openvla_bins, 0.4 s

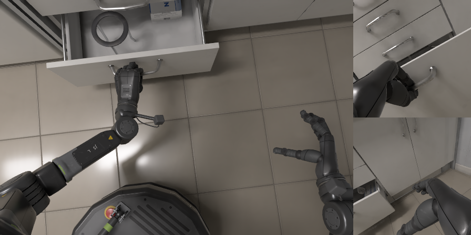R 290 39 712, -60 -40 69, 63 -77 10, 96, tips 15 -12 123, 21 106 124, 4 106 125, -13 107 122, -28 104 102. L -119 -151 924, 14 -51 85, 10 86 50, 0, tips 14 -37 124, 18 -46 124, 4 -49 122, -12 -47 122, -28 -55 109. Camera 1256, -1 -12 -99

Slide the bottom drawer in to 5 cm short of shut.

128 128 128 128 128 128 255 128 128 128 128 128 128 128 128 128 128 128 128 128 128 128 122 78 134 132 128 128 0 128 128 128 128 128 128 128 128 128 128 128 128 128 128 128
